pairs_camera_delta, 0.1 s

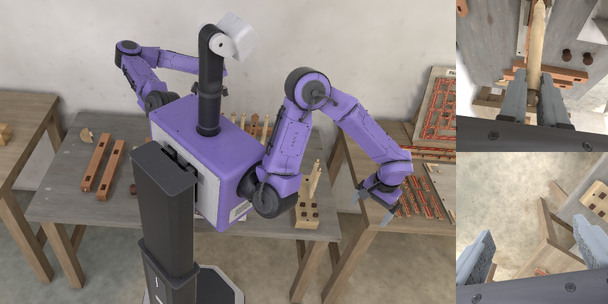R 434 181 1132, -7 72 69, -68 -54 49, 94. L -154 -191 1571, -53 60 60, -3 69 -72, 17. Base. Camera 1276, 7 -72 -69

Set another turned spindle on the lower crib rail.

R: position x=+0 y=+0 z=+0 | L: position x=+0 y=+1 z=+2 grip=-17 | base forward=+0 left=+0 turn_left=+0.0
